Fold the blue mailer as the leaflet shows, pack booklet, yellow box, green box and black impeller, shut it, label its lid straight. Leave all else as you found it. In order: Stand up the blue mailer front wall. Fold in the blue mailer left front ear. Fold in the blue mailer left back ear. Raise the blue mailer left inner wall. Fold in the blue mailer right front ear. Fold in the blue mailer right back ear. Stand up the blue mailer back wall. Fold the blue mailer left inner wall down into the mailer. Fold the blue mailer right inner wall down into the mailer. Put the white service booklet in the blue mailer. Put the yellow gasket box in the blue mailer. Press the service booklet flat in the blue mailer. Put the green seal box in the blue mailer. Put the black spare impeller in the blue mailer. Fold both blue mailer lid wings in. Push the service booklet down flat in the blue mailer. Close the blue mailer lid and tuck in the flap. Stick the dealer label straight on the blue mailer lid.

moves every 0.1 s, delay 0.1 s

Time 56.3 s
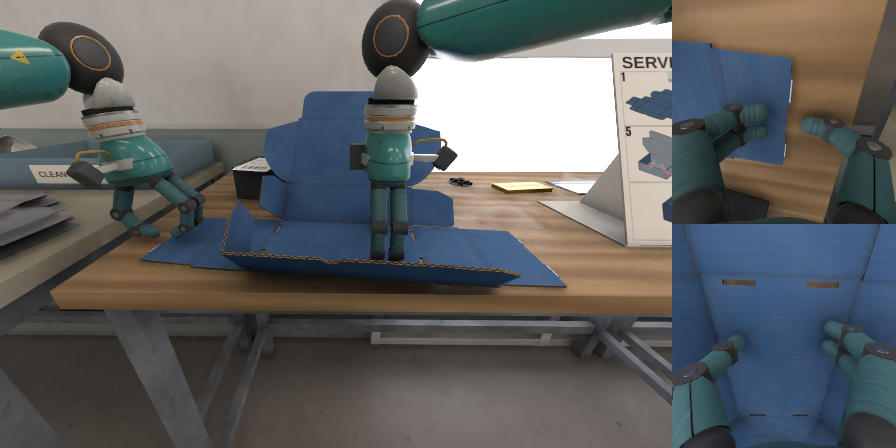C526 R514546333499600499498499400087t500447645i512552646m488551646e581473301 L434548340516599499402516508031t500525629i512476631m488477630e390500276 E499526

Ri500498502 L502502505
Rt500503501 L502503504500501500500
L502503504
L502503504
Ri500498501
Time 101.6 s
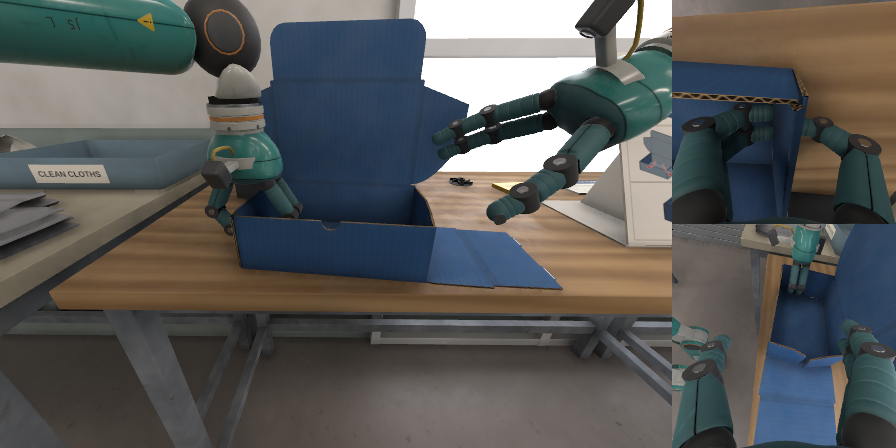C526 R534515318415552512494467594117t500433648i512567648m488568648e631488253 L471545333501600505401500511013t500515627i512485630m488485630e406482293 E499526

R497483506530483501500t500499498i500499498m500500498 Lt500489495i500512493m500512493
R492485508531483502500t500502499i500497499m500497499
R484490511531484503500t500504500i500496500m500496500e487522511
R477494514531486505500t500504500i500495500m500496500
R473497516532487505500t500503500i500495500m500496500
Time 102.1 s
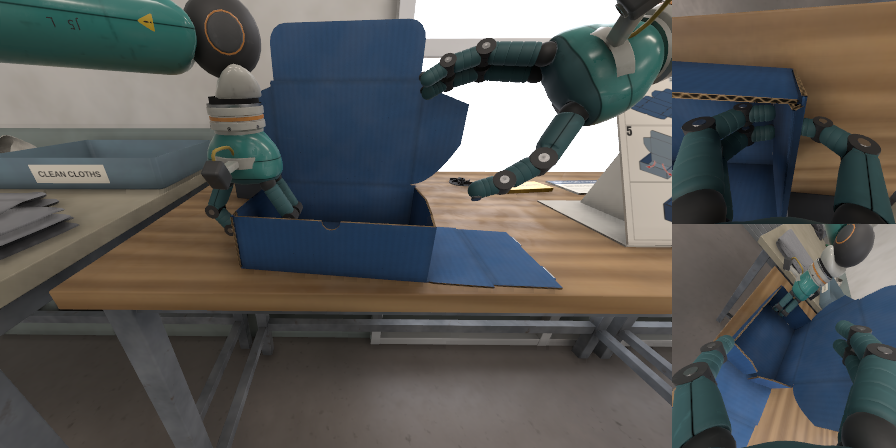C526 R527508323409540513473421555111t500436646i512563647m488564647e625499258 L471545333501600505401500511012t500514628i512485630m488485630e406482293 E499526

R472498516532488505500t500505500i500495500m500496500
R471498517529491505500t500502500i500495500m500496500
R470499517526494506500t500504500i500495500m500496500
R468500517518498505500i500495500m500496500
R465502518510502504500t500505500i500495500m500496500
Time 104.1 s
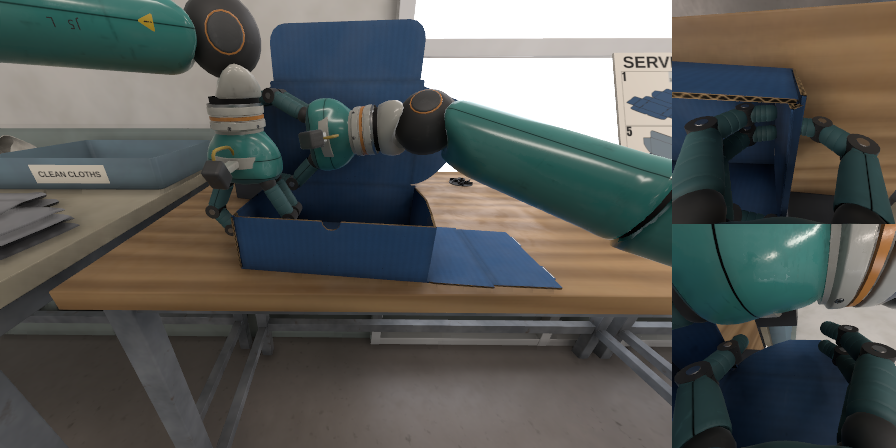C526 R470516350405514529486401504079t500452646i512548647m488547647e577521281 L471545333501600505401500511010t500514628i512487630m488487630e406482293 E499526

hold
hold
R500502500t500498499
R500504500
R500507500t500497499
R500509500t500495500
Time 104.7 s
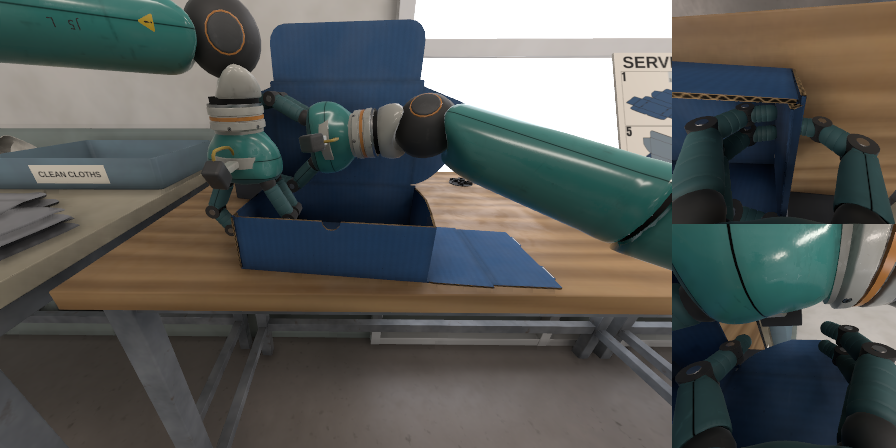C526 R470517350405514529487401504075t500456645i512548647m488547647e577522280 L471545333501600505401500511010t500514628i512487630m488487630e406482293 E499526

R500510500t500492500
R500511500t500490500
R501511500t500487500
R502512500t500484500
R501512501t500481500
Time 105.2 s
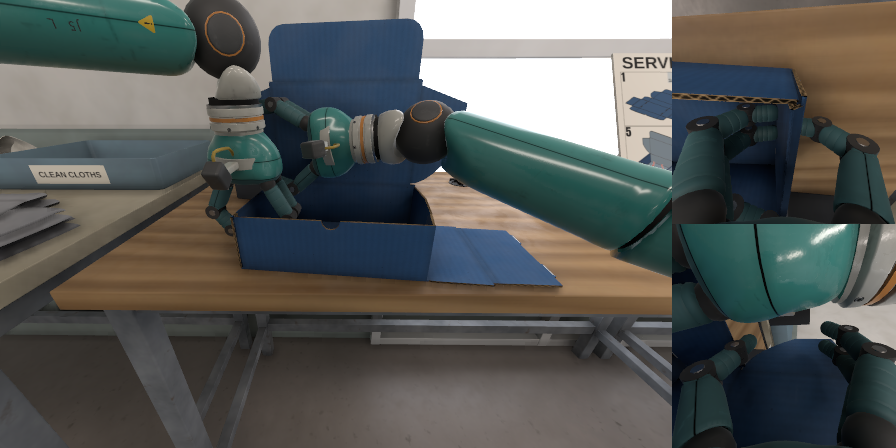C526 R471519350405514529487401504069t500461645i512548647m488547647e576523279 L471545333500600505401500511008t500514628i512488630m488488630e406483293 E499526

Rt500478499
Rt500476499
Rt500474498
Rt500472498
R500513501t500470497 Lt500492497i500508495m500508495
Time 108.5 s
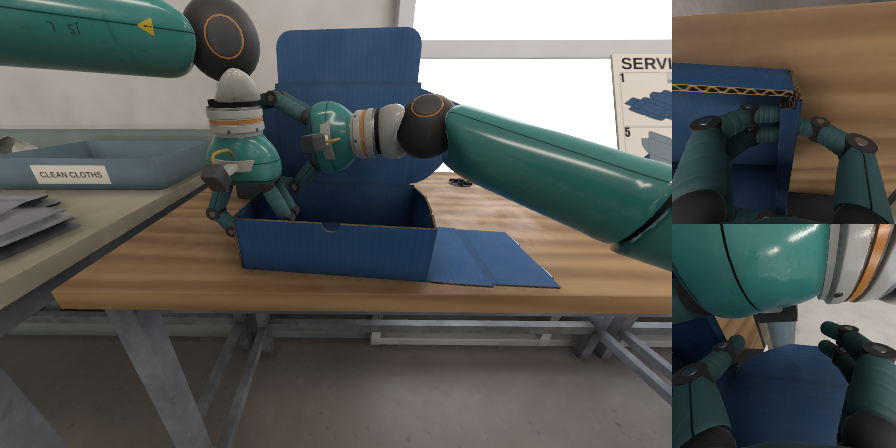C526 R470516350405513529488401503086t500445645i512548647m488547647e577522280 L471545333501600506401500511004t500512628i512491628m488490628e406483293 E499526

R503509500498498499500t500481495
R506502500498498499500t500481496
R515494497t500483497
R527488494499499498500t500501501i500498500m500499500
R540485491498499496500t500512502
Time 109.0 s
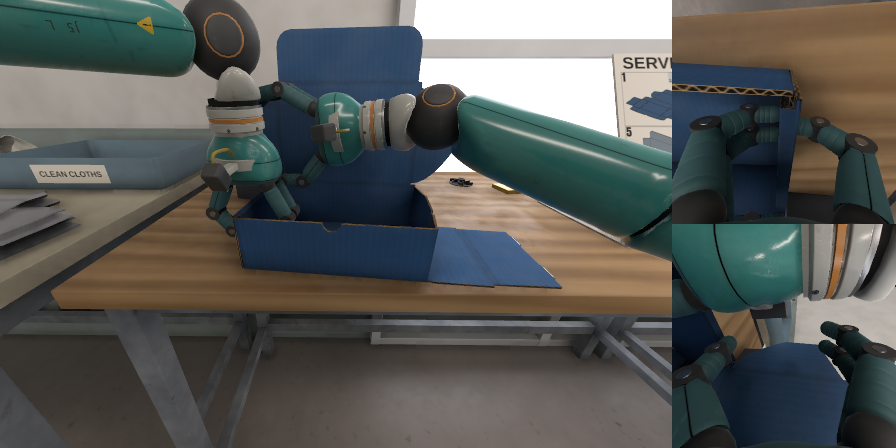C526 R476513349405515527486401504096t500434643i512548647m488547647e582521280 L471545333500600506401500511004t500512628i512491628m488490628e406483293 E499526

R547487489498498493500t500517502i500496499m500496499 L502509500
R547495488498498489500t500511501e543478493
R545503488497497486500t500511496i500495495m500495496e540475494
R545507489496497484500t500502501i500495500m500497501
R544509489496497483500t500498501i500498498m500498498
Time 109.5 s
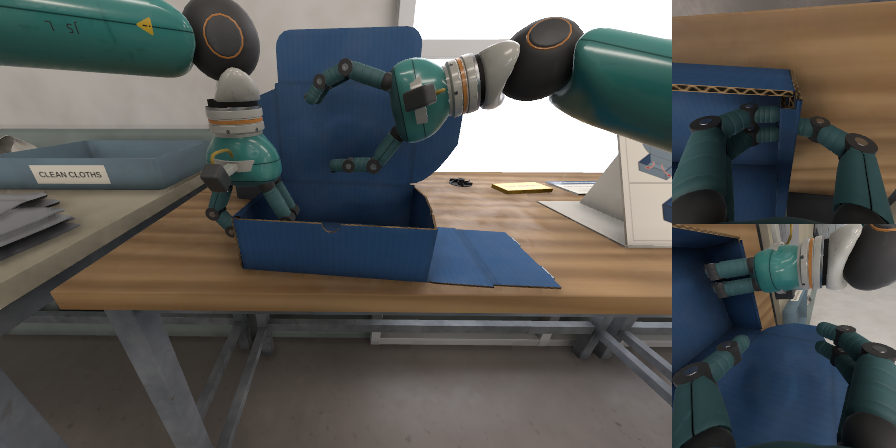C526 R501511342409536522465407508069t500455644i512541644m488542644e604509276 L471545333500600506401500511004t500512628i512491628m488490628e406483293 E499526

R542509489497497483500t500503498i500497495m500496494
R541511489496496483500t500509491i500497493
R541512490496496483500t500512488i500497493m500496493
R542512489496496483500t500505493i500496493m500496493
R541512489496496483500t500502496i500495493m500496493
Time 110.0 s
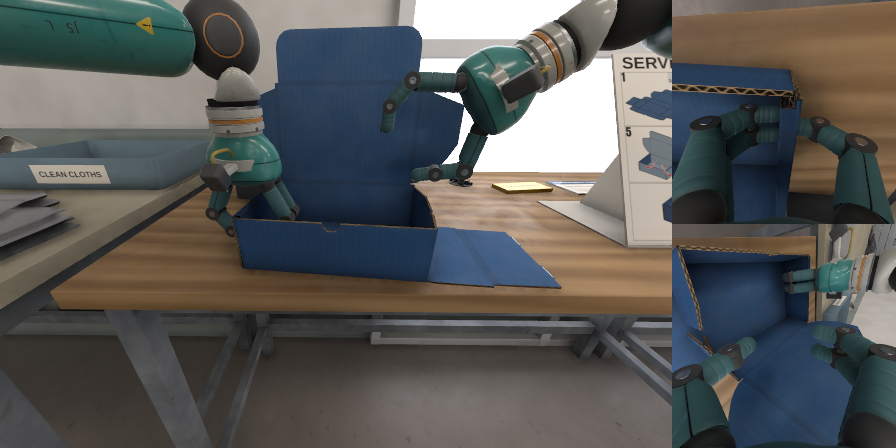C526 R524517335424564514437423510055t500463635i512536636m488536636e617496272 L471545333501600506401500511004t500512628i512491628m488490628e406483293 E499526

R542513489496496482500t500506495i500495495m500496495
R542516490496497482500t500506495i500496497m500496497
R542520492496498481500t500505501m500497499e511479495
R541525495496498478500t500494505m500499499
R540528497496499477500t500503499i500495500m500494500
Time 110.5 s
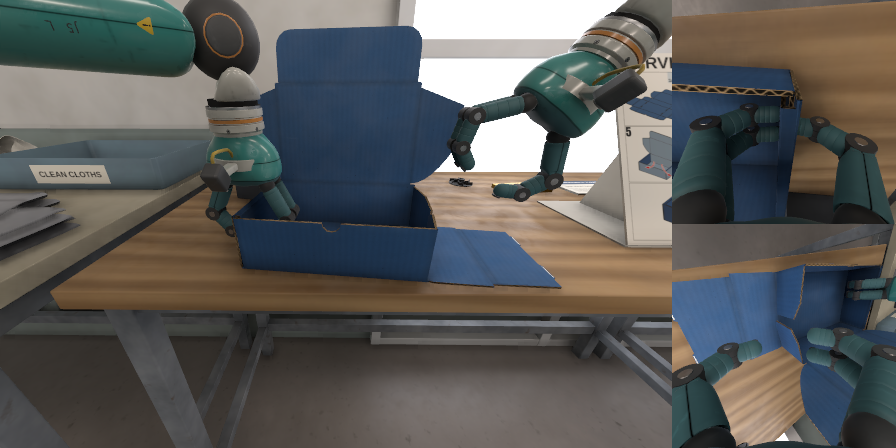C526 R548527329451587505413451510045t500468633i512530631m488530631e623485269 L471545333500600506401500511004t500512628i512491628m488490628e406483293 E499526

R539531498497500476500t500507496
R537533498497500478500t500504496i500495500m500495500
R528530499498500483500t500503498
R518528500498500489500t500502499m500498499
R509526500499500495500t500505498i500497499m500496498
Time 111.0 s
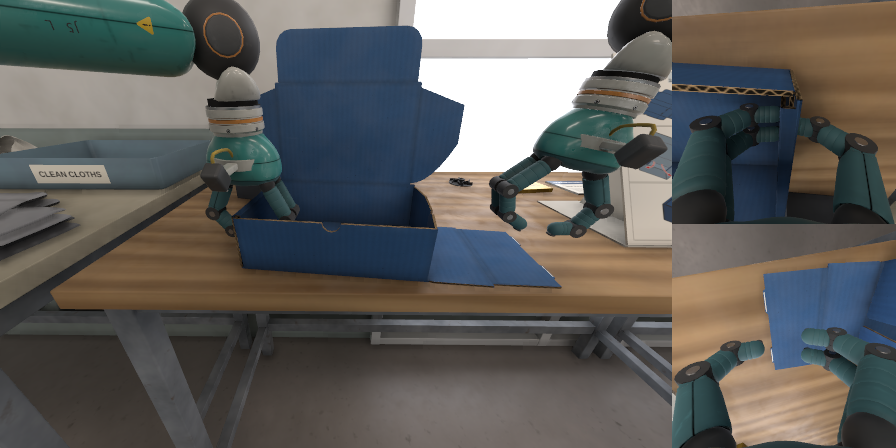C526 R565543328483599501402483512035t500472629i512525630m488525631e623485270 L471545333500600506401500511004t500512628i512490628m488490628e406483293 E499526

R503523500500500498500t500501500i500499500m500499500
R501516501t500501499i500497499m500498499
R500509501t500500501i500501501m500501501
R500505501
hold
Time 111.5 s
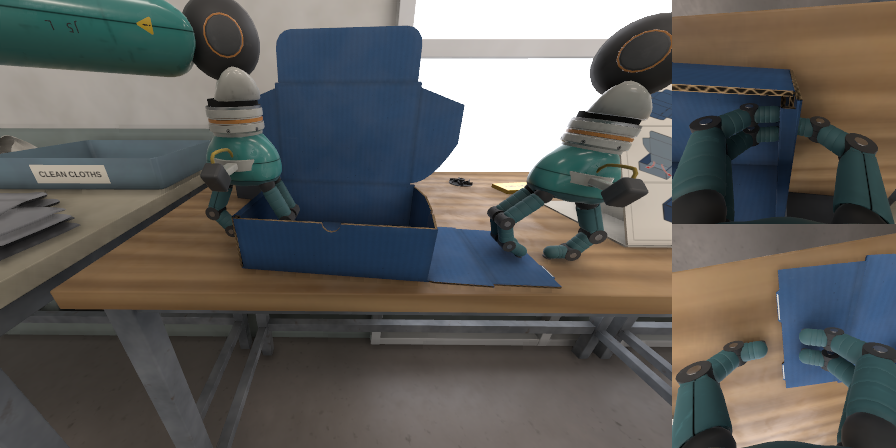C526 R566550328485599501402485512031t500475629i512523631m488523630e622488270 L471545333500600506401500511004t500512628i512491628m488490628e406483293 E499526

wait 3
R499502501
R498503502
R498504502
R498503502
R498503502
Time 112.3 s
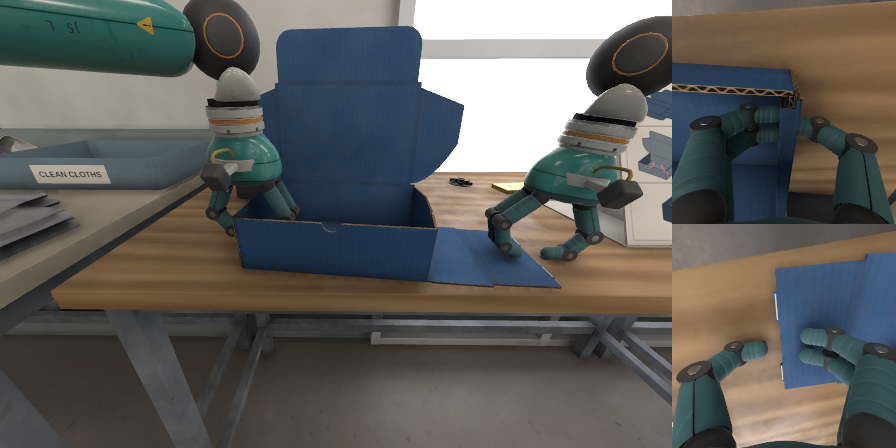C526 R565551328486599501402485512031t500475629i512524631m488523631e621488270 L471545333500600506401500511004t500512628i512491628m488490628e406483293 E499526

R498503502t500499502
R498503501
R497502501
R495502501
R494503502
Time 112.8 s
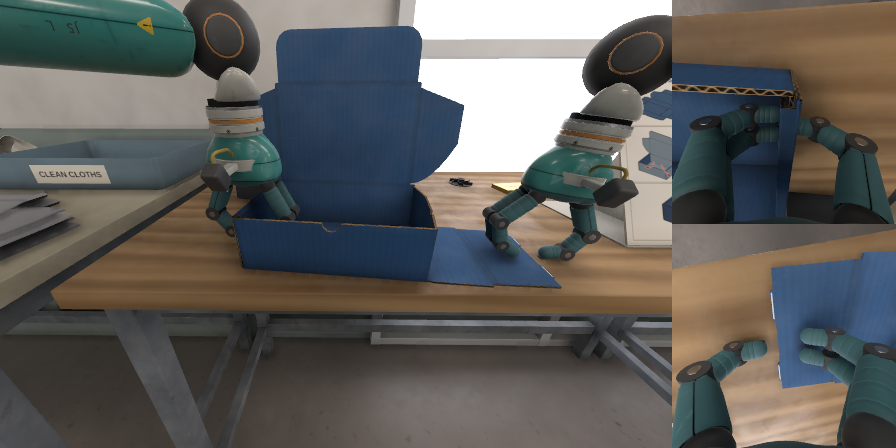C526 R564550328486599501402486512032t500474630i512524631m488523631e621489271 L471545333500600506401500511004t500512628i512491628m488490628e406483293 E499526

R494503502
R495502501
R497502501
Rt500501501
R499502501
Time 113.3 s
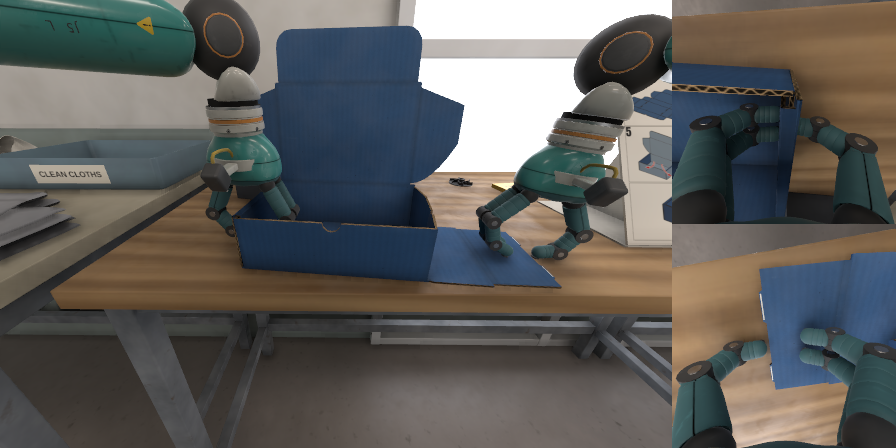C526 R562550329486599501402486512032t500475630i512524631m488524631e620489272 L471545333500600506401500511004t500512628i512490628m488490628e406483293 E499526

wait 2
R499502501
R497502502500499501500
R496502502
R495502502500500501500t500499500
R495501502t500500499
R494499502
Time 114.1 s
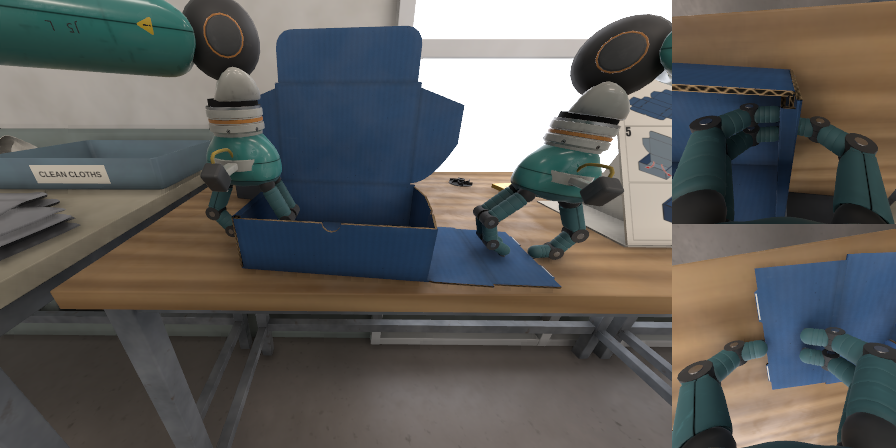C526 R561550329485599501402485511033t500473630i512524631m488524631e619490273 L471545333500600506401500511004t500512628i512491628m488490628e406483293 E499526

R495496502500500500500
R495492502500499499500t500504499
R494488502500499498500t500506499
R492485502500500497500t500507498
R488484502500500495500t500508497
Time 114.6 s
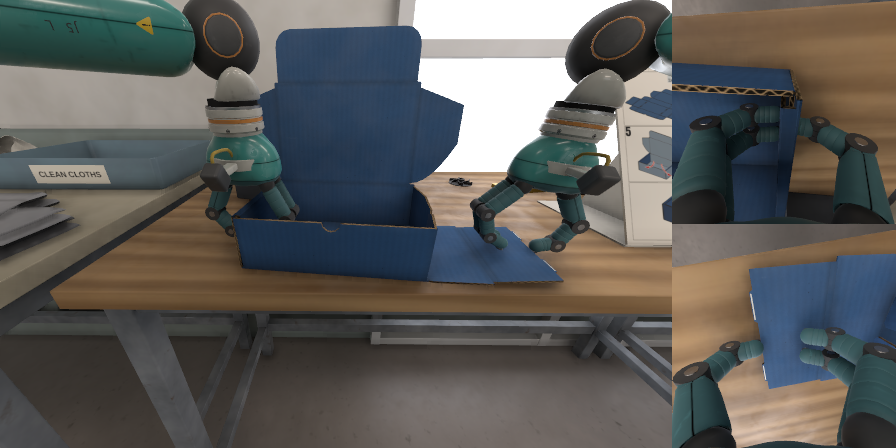C526 R560546329488599501401488511037t500470631i512524631m488524631e618488275 L471545333500600506401500511004t500512628i512491628m488490628e406483293 E499526

R484483503499499493500t500509497
R481484503499499492500t500510496
R478487503499500492500t500511496
R476491503499500493500t500512496
R477495503499499495500t500512497
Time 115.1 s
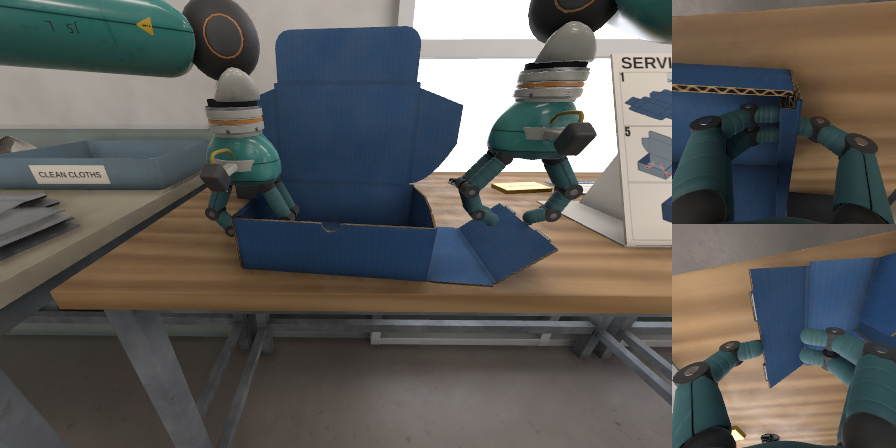C526 R553537330503600500401503512034t500472629i512524631m488524631e608485285 L470545333500600506401500511004t500512628i512491628m488490628e406483293 E499526

R487499502499499500500
R501501500500500506500t500505500
R519505498501500514500t500501501
R530511497502500520500t500499502
R532520497502500521500t500497503
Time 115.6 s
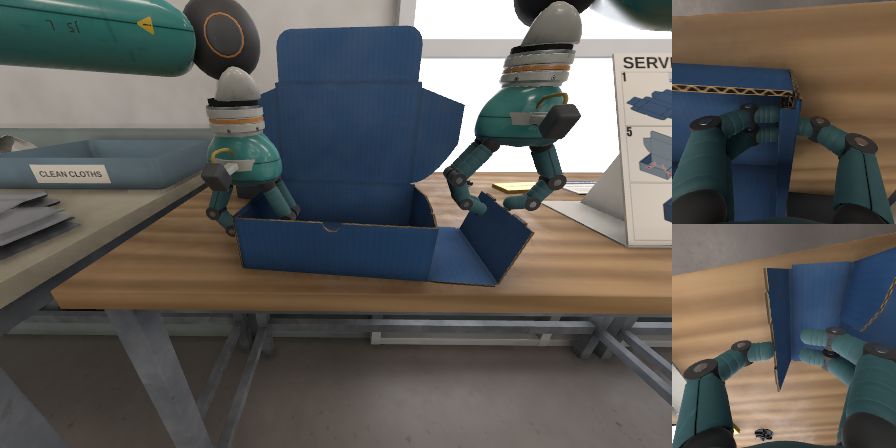C526 R554536330493600500401493511024t500482626i512524631m488524631e616485278 L471545333501600506401500511004t500512628i512490628m488490628e406483293 E499526

R529525498502500520500t500494503
R520524499502500515500t500494502
R510518500502500509500
R502510501501500505500
R495504502500500503500t500499500
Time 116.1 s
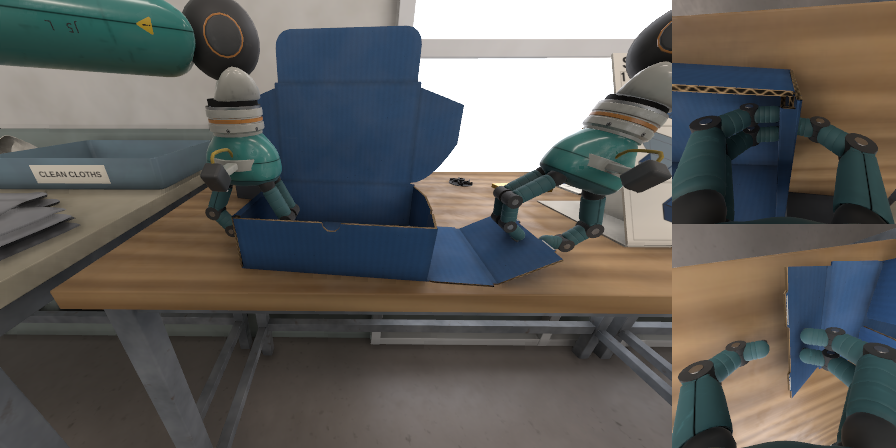C526 R564546329466594504407466510031t500476630i512524631m488524631e625489264 L471545333501600506401500511004t500512628i512490628m488490628e406483293 E499526

R485501503500500504500
R477499503500500505500
R474495503500500504500
R474490504
R477483504500500495500
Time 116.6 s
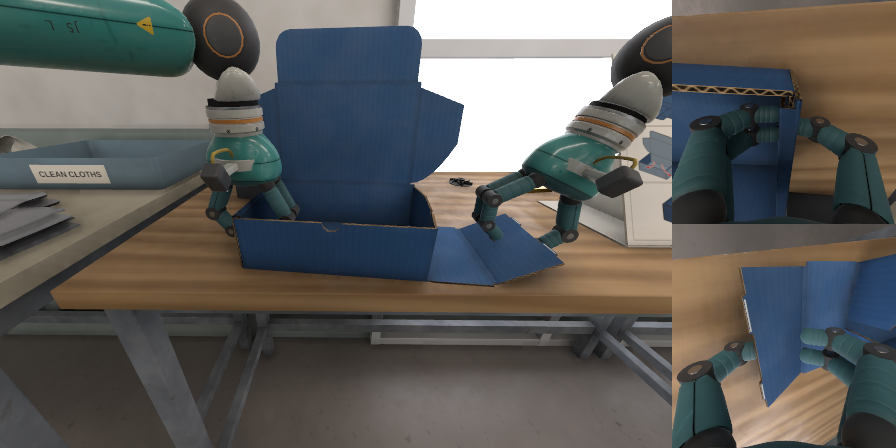C526 R554545330459591504409459510032t500475630i512524631m488524631e622492268 L471545333500600506401500511004t500512628i512490628m488490628e406483293 E499526

R480476504499500489500e484485526
R478472503498500485500
R476472504498500482500
R472477504497500481500
R469480505497500481500
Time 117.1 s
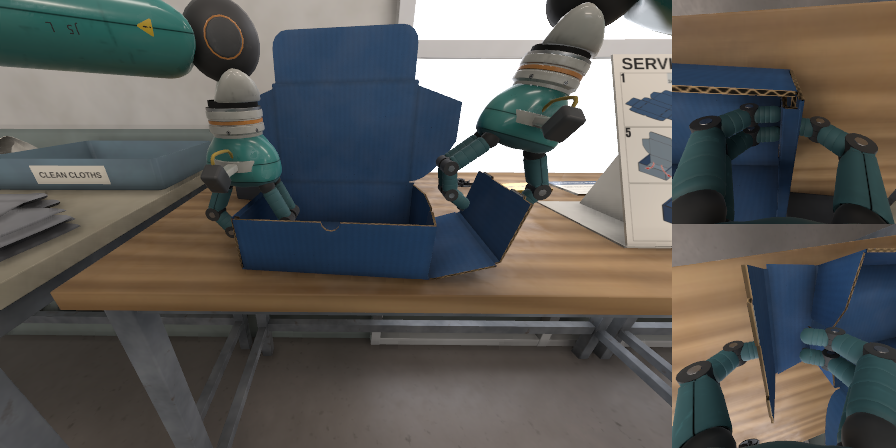C526 R542532331483598502402483510033t500474630i512524631m488524631e607484286 L471545333500600506401500511004t500512628i512491628m488491628e406483293 E499526

R466485505498500482500e450483536
R465490505498500482500t500502499e448476532
R466495504498500483500e448472527
R470498504499500486500e453473520
R481500503499500491500t500502499e470481511
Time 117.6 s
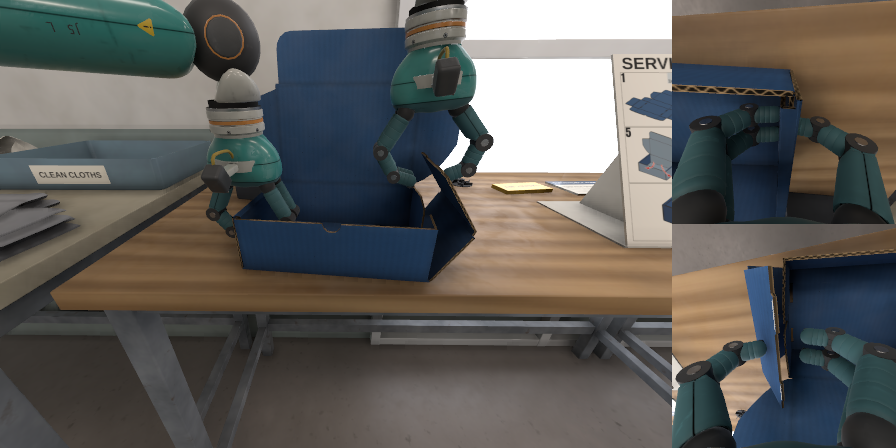C526 R525525333516599498402516510033t500474630i512524631m488524631e580472301 L471545333501600506401500511004t500512628i512490628m488490628e406483293 E499526

R495499502t500502499e491489503
R514498500500500506500e522496494
R530495498501500513500
R542493496502500517500
R547491495502500518500t500498500i500503500m500503500
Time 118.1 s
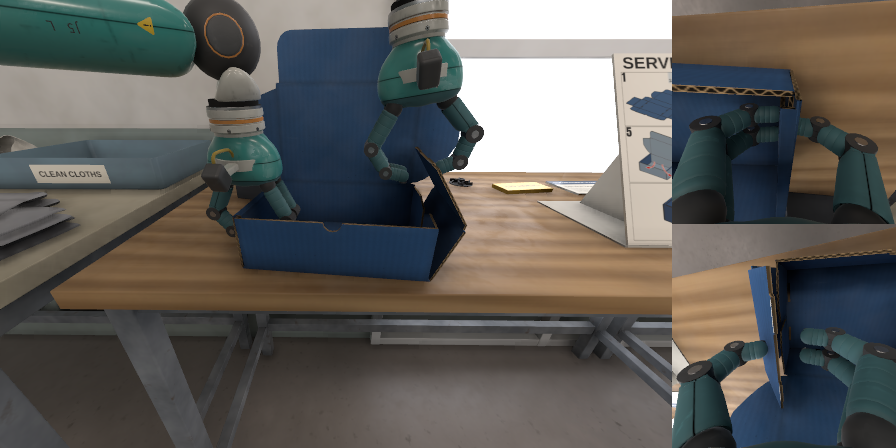C526 R530523332509600499401509511031t500475629i512524631m488524631e595469296 L471545333501600506401500511004t500512628i512491628m488491628e406483293 E499526

R545491493502500517500
R541492490501500516500t500496501i500504500m500504500
R536496488501500517500t500495501i500503500m500504500
R534499486501500518500
R532500484501500518500t500496500i500504500m500504500
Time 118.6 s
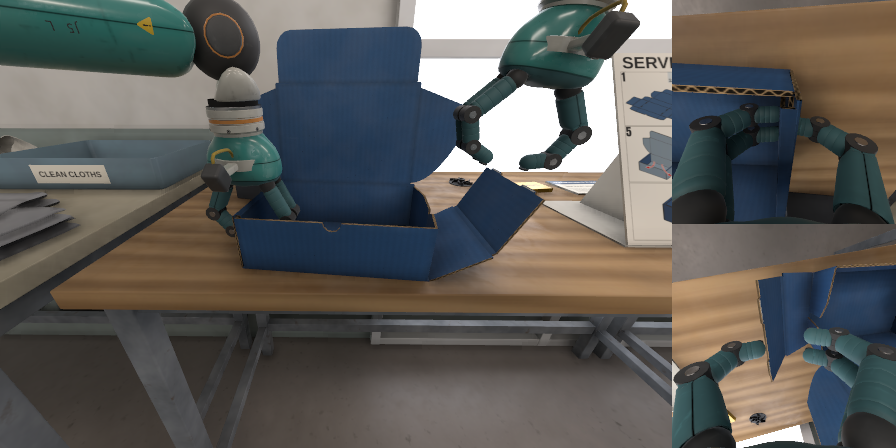C526 R552519327477597502403476511040t500471630i512528631m488528631e623468273 L471545333501600506401500511004t500512628i512490628m488490628e406483293 E499526

R529500485502500517500
R521501490501500513500
R513501494500500508500t500499500
R506501498
R502501500500500501500
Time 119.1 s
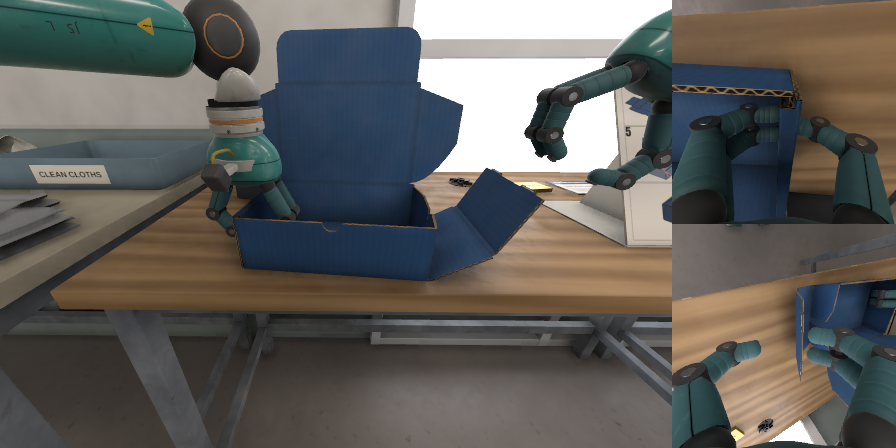C526 R563519321455589505412454510046t500468630i512532631m488531631e632463257 L471545333501600506401500511004t500512628i512491628m488490628e406483293 E499526

Re499496501
hold
hold
R501507501500500501500
R502515501500500502500
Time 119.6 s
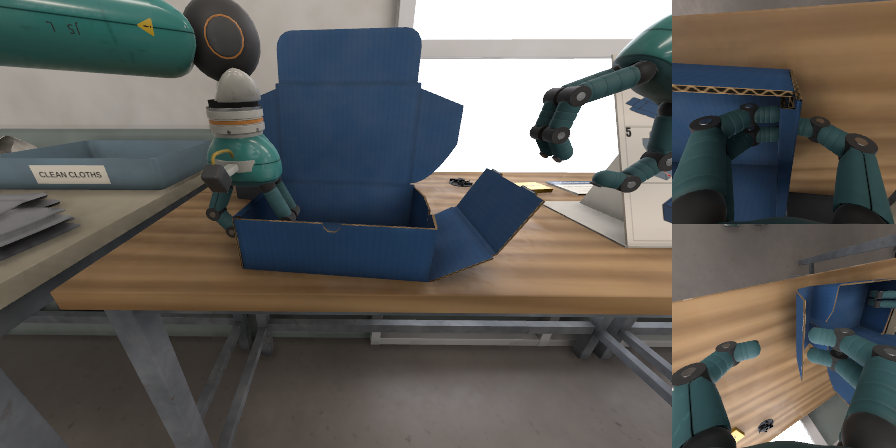C526 R563519321454589505412454510047t500468630i512532631m488531631e632463257 L471545333501600506401500511004t500512628i512490628m488490628e406483293 E499526

R503526500500499503500
R503535500500499505500
R497538500500500506500
R490534501501500506500
R481524503501500505500
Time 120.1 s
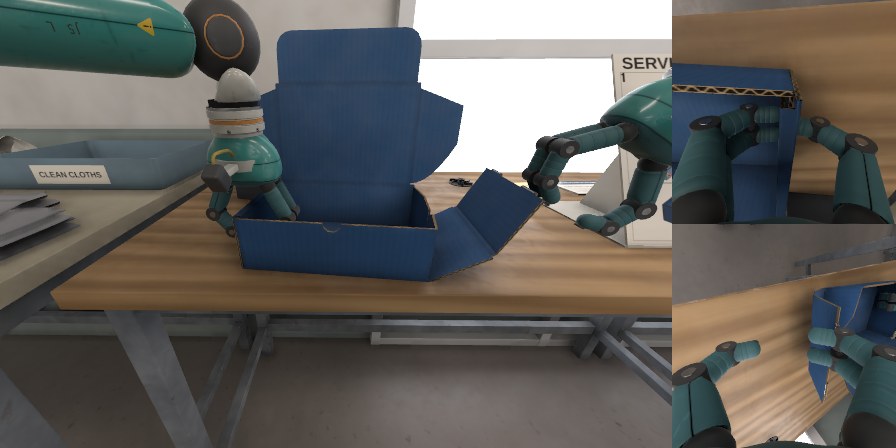C526 R562535320447585505416447509047t500468630i512532631m488531631e633471256 L471545333500600506401500511004t500512628i512491628m488491628e406483293 E499526

R474515503501500505500
R471506504501500505500
R471499504500500506500
R470494504501500506500i500499500e493507511
R469494504501500506500e493507511
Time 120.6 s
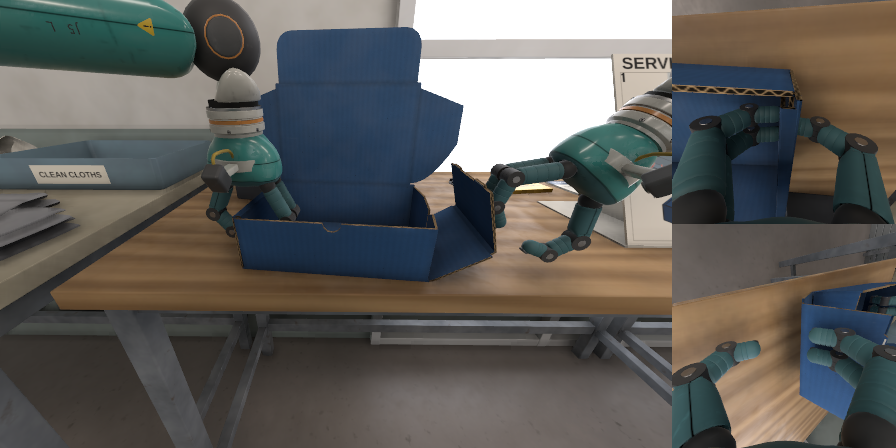C526 R548539322438578506422437508047t500468630i512532631m488531631e629479261 L471545333501600506401500511004t500512628i512491628m488490628e406483293 E499526

R469494504500500506500i500499499e491509513
R470496504500500504500
R471497504m500501501
R472497503499500498500i500500501
R475498503499500493500
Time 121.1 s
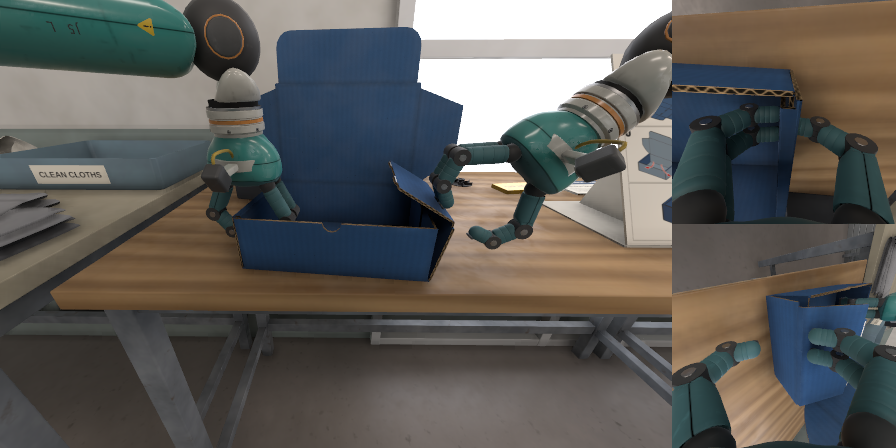C526 R532534324432573507427432507047t500468630i512531630m488531630e624482269 L471545333501600506401500511004t500512628i512490628m488490628e406483293 E499526

R477500503499500489500m500501502
R482504503499501484500m500502502
R487508503500502481500i500501501
R492511502500501479500
R496514502500501479500t500503500m500496500
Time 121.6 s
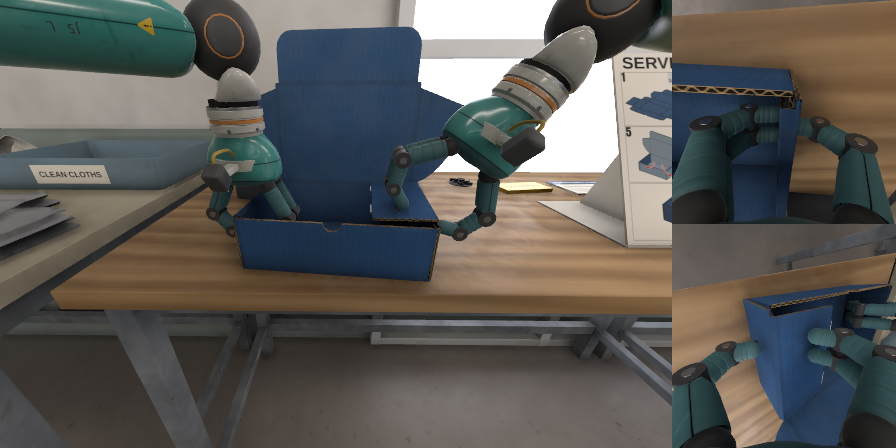C526 R523536324453588507412452509047t500467630i512531630m488532631e612480283 L471545333501600506401500511004t500512628i512490628m488490628e406483293 E499526

R500514502500501483500t500502500i500497500m500497499
R502513501500501488500t500502500
R503511501500500491500t500503499i500495499m500496499
R503509501500500492500t500504499
R503507500499500493500i500496500
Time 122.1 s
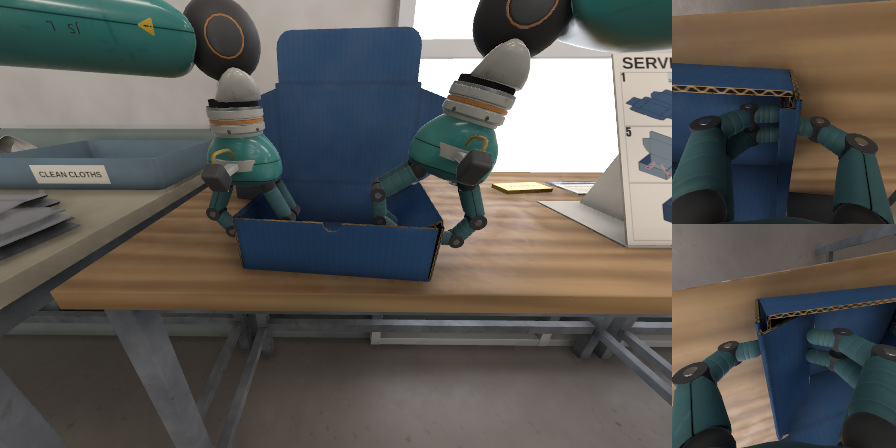C526 R523542325477597507403476510041t500471629i512529630m488529630e604480289 L471545333501600506401500511004t500512628i512491628m488490628e406483293 E499526

R503506500499500494500e492496506
R504506501499500494500i500497500m500498500
R503505501500500494500t500501500i500497500
R503505501500500495500t500501500i500497500
R503505500499500495500t500502500i500497500m500498500
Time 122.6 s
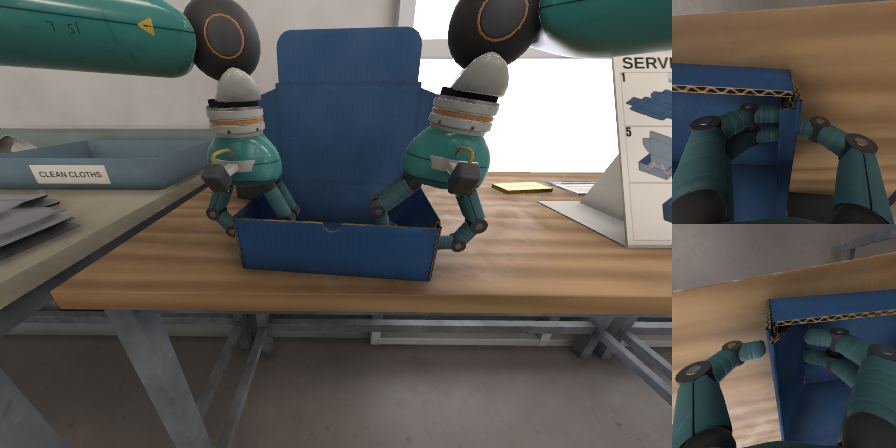C526 R525545324488599507401488510036t500473629i512526630m488526630e600478292 L471545333501600506401500511004t500512628i512490628m488490628e406483293 E499526

R503504500499500495500i500497500
R503503500499500495500t500502499m500498499
R503503501499500495500t500503499i500496499m500497499
R503503501499500495500t500503499i500495499m500496499
R503503501500500496500t500503499
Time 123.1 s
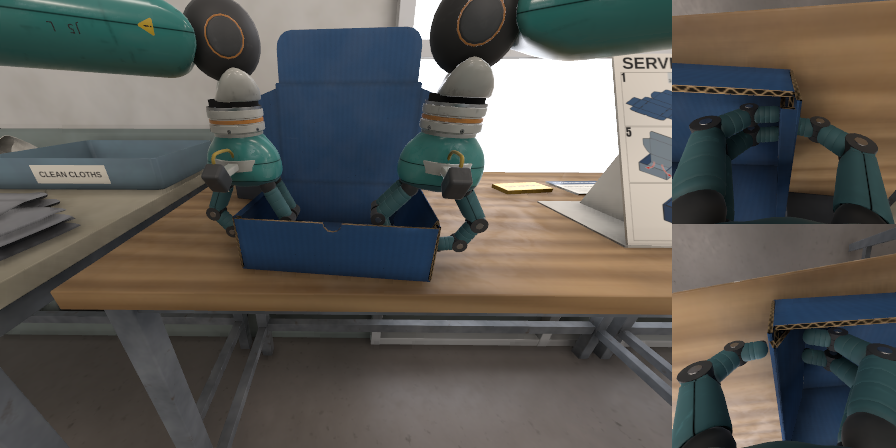C526 R526546324497600505401496510032t500476628i512526630m488525630e597478294 L471545333501600506401500511004t500512628i512490628m488490628e406483293 E499526

Ri500494499m500496499
Rt500503499i500494499m500495499
Ri500494499m500495499
Rt500503500i500493499m500495499
Rt500503499i500493498m500494498
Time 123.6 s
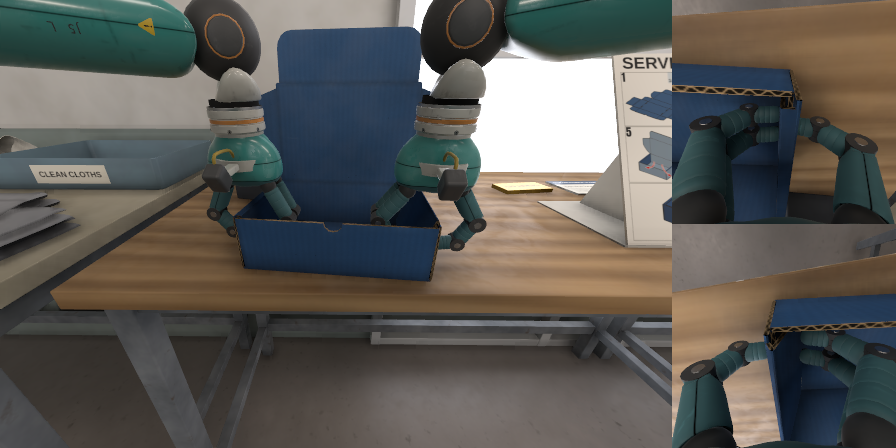C526 R526546324499600505401499510026t500480627i512523629m488523630e596478294 L471545333501600506401500511004t500512628i512490628m488490628e406483293 E499526

Rt500504499i500492498m500494498
Rt500504499i500492498m500493498
Rt500504499i500491498m500493498
Rt500504499m500492498
Rt500505498i500490497m500492497
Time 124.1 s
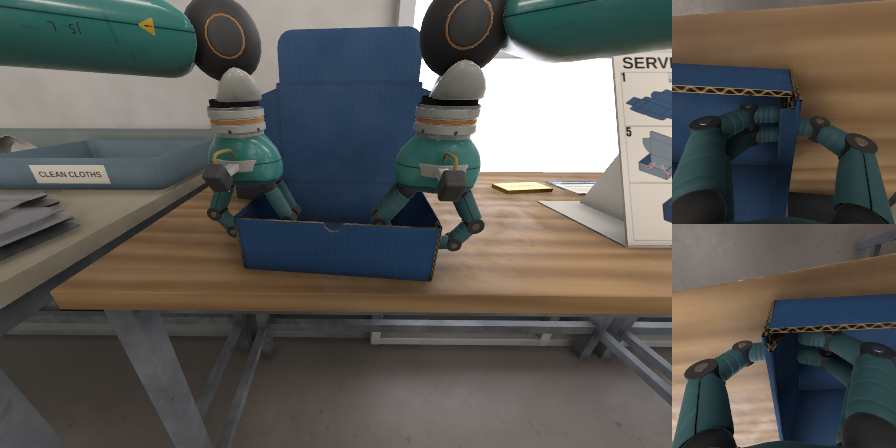C526 R526546324499600505401499510020t500483627i512520630m488520630e596478294 L471545333501600506401500511004t500512628i512490628m488490628e406483293 E499526

Rt500506498i500490496m500491497 L500509500
Rt500507497i500489495m500491496
Ri500489495m500490496
Rt500508497i500488495
Rm500490495
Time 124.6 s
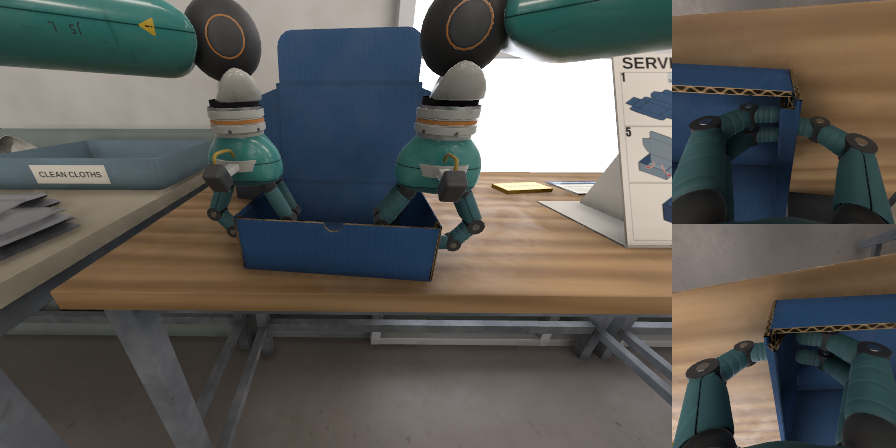C526 R527546324500600505401499510016t500485626i512518630m488518630e596478294 L471545333501600506401500511004t500512628i512490628m488490628e406483293 E499526

Rt500509497i500488495m500489495
Ri500487494m500489495
Rt500509496i500487493m500488495
hold
Rt500510496i500487493m500488494
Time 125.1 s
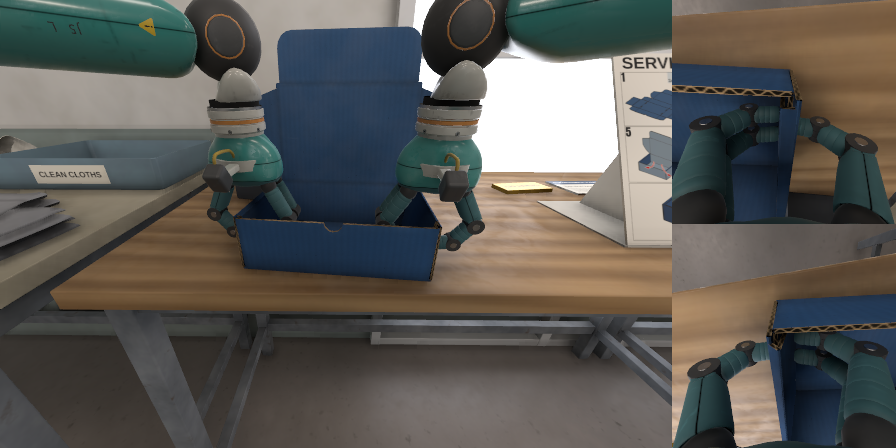C526 R527546324500600505401499510013t500486627i512516631m488516630e596478294 L471545333501600506401500511004t500512628i512490628m488490628e406483293 E499526

hold
hold
hold
Lt500491496i500506498m500506498
Lt500498499i500502500m500502500
Lt500501500i500499500m500499500
